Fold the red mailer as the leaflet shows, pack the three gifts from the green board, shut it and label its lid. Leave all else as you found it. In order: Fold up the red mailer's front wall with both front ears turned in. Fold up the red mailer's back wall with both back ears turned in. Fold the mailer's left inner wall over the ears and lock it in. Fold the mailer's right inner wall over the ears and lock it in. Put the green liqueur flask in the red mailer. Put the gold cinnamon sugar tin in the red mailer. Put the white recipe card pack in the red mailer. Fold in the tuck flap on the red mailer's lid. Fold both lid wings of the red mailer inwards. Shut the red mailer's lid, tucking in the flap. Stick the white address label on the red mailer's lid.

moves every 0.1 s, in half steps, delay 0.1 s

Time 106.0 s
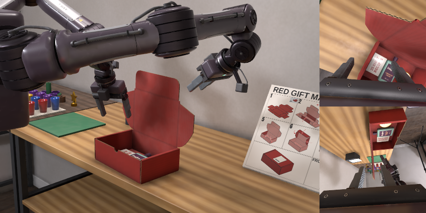C516 R527566538447564556427499432038e506518445 L464602579524594525587490452090e388498588

R482492515500500500504 L479476523507592492500
R482492513 L479476518507592492497e401532528
R482492513500500500505 L478474515507592492500e417534519
R484494512 L477476517507592495497e440528510
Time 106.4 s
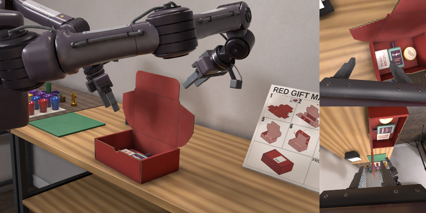C516 R524565542447564556427499432038e506518446 L460596584542591506536490407084e363507598

R483494514 L477476517508592493500e459524505
R484494512 L475476516507592492497
R485492510 L478476520507590492500
R486492508 L500478537501582489497
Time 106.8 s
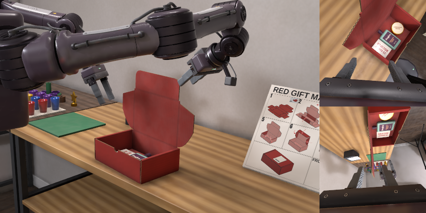C516 R521564545447564556427498432043e506519447 L455591588542589481467495406078e352512599

R487496507500500500503 L527482556496566486500e572496503
R492498507 L554490564492538486497e588508502
R492496507 L565496560490514490500e587516499
L542498536494502494497e556512498
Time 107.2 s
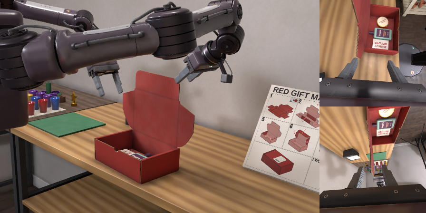C516 R519563547447564556427499432047e506519447 L461588599536584460427499431072e363511599

L513496509
L497496496501498498497
R493498496
L498498499500500500497
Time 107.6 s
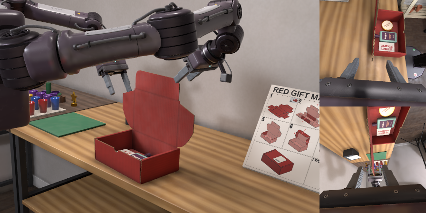C516 R519562548447564556427499432046e506519447 L466588604538582457426498432066e369512599

L500500500500500500500
L500500500500500500497
hold
L496498498500500500497
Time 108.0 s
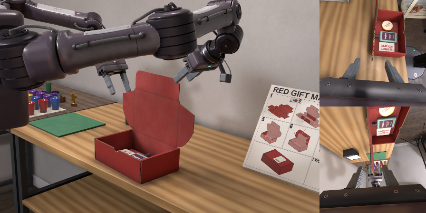C516 R518562548447564556427498432046e506519447 L466588604538582457426498432060e370512599

hold
L496498498500500500497
L497498496
L497498496500500500497
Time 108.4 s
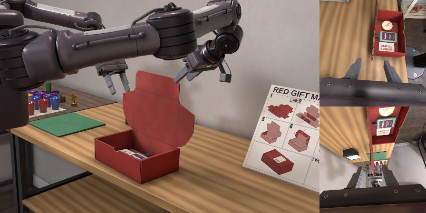C516 R518562548447564556427499432046e506519447 L466588604538582457426498432054e370512599

hold
L496498498501500498497
hold
hold
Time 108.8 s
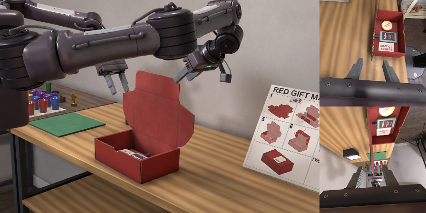C516 R518562548447564556427499432046e506519447 L466588604538582457426498432048e369512599

R483516514500500500493 L509518487500500500491
R469534528500500500486 L520538477500500500485
R463542534 L522548473
R467538532 L517542477
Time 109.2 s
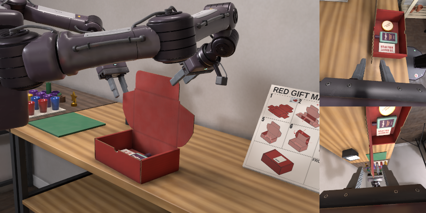C516 R515566551447564555427498432046e506522448 L468592602538582457426499432033e371514600

R476522519 L509524484
R489506503
hold
R497498496500500500467 L497498496500498500467
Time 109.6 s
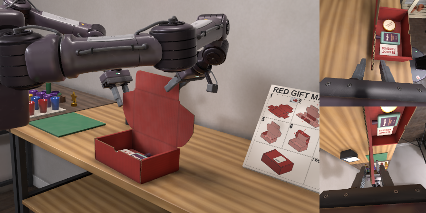C516 R511572556447564555427498432032e507525450 L471598599538582457426499432033e373517600

hold
hold
hold
hold
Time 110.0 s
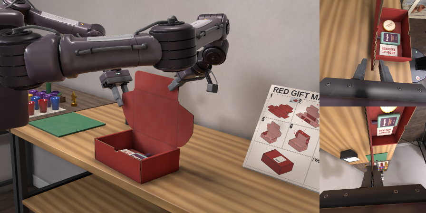C516 R511572556447564555427498432002e507525450 L471598599539582457427499432022e373518600

hold
hold
hold
R490504493518500480500
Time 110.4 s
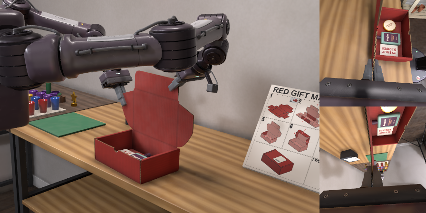C516 R511572556447564556426498432002e507525450 L471598599539582457427499432002e373518600

R486506488537500461500
R483508481545500451500e496538395
R483510481547498451500 L499498497499500502500
R485514485548498449500
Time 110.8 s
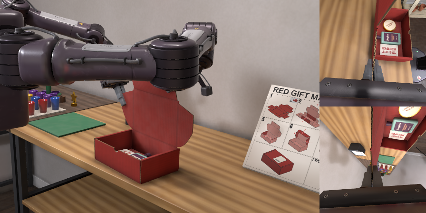C516 R508572554466560572432537437002e507531433 L471598599539582458427500432002e372518600

R486518488549498447500
R486520488549498447500
R486520488548498449500
R490522490548498449500
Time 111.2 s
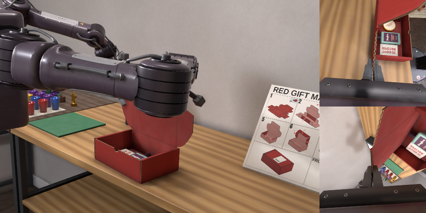C516 R505575551487538591456581460002e502539414 L471598599539582458427499432002e373518600

R492522493548498449500e491530488
R494524494548498449500
R496524495547498448500
R498522499547500448500
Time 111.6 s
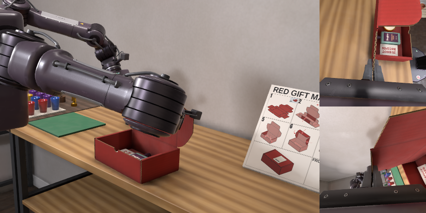C516 R504579550495505600493600494002e499546409 L471598599538582458427499432002e373517600

R501522503547500448500
R503522504548500446500
R501520503543500451500
R496510498519500478500
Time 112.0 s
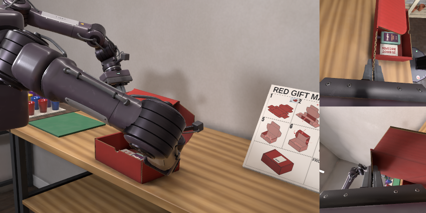C516 R505584551491472596531590529002e499560419 L471598599538582458427499432002e373518600

R491500495492500507514
R492498493487500511500
hold
hold
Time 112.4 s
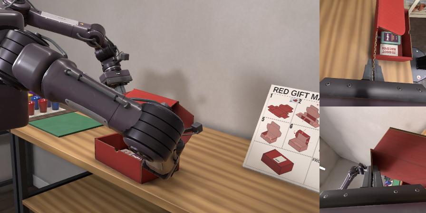C516 R505584550491473596531591529009e499562420 L471598599539582458427500432002e373518600

hold
R498500499
R498502492500500500517
R502512458
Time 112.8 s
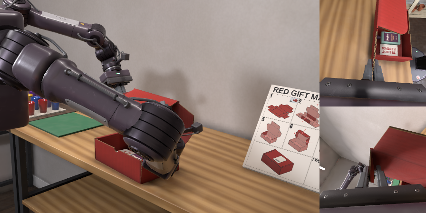C516 R505584550491473596531591529023e499561420 L471598599538582457427499432002e373518600

R508520422497500496516
R515524406480500487500
R523522412459502475500
R527512437444502465500
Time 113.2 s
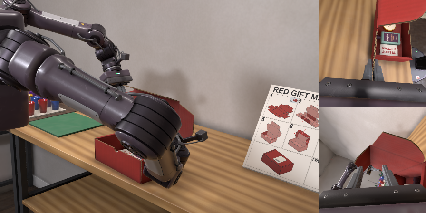C516 R507589534490484598537591518046e496556409 L471598599538582457427499432002e373518600

R527508458433502459500
R528506465427504458500
R529506463424504456500
R532506458422504455500
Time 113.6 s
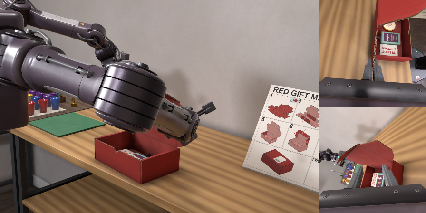C516 R514591525496536593563573474046e490539394 L471598599538582457427499432002e373518600

R536504451418504453500
R538498455421494452500e549476565 Le507502499
R543490467428478452500e558470586
R539486492451454460500e546474579
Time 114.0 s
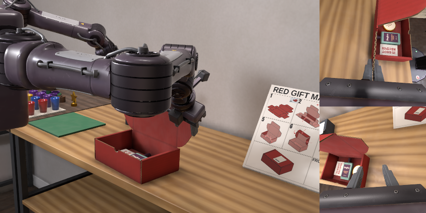C516 R523591515517579559582521448046e494534399 L471598599538582457427499432002e374518600

R526488523477426479500
R517486539497408494500
R515484544504404500500 L497498496
R514484542506408501500
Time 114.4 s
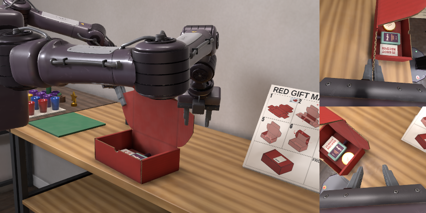C516 R529588520498585553600502500046e501530412 L471598599538582457427499432002e373518600

R510486540506412501500e527460617
R506492540506420501500e515442636
R494502549505442498500e503452625
R485512549505464498500
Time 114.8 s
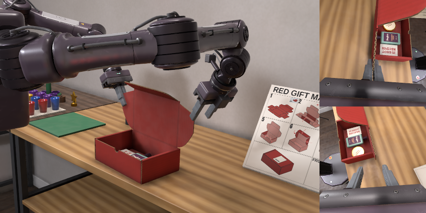C516 R532586529465582545581502559046e506522436 L471598599538582457427498432002e373518600

R486510526503484499500
R493504505500496500500
R497500496
hold
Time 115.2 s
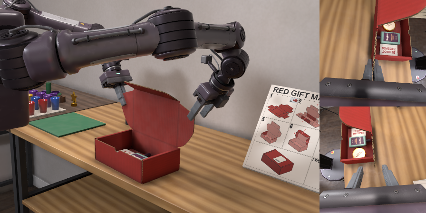C516 R530588535460582541573501568046e506519448 L471598599538582457427499432002e373518600

hold
R488520509500500500493
R480540521500498500487
R478546524
